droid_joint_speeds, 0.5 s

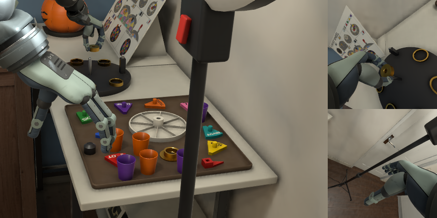R joints 156 -15 -73 107 -73 -24 -2, 425 -366 357, 0 0 -100, 100 0 0, 81, tips 13 -10 103, 18 89 104, 3 90 105, -11 90 102. L joints 153 27 -76 119 -29 10 -10, 245 613 121, 0 0 -100, -57 -82 0, 29, tips 13 -19 104, 20 -61 105, 6 -60 105, -9 -36 47. Torso joints 703. Base. Camera 583 -974 707, -6 90 -44, 99 9 6

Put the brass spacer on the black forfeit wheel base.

[0.00, 0.00, 0.00, 0.00, 0.00, 0.00, 0.00, 0.00, 0.000, 0.000, 0.000, 0.000, 0.000, 0.000, 0.000, 0.000, 0.000, 0.000, 0.000, 0.000, -0.03, 0.15, 0.02, -0.05, 0.00, 0.09, -0.04, 0.82, 0.000, 0.000, 0.000, 0.000, 0.000, 0.000, 0.000, 0.000, 0.000, 0.000, 0.000, 0.000, 0.001, 0.000, 0.000, 0.000]
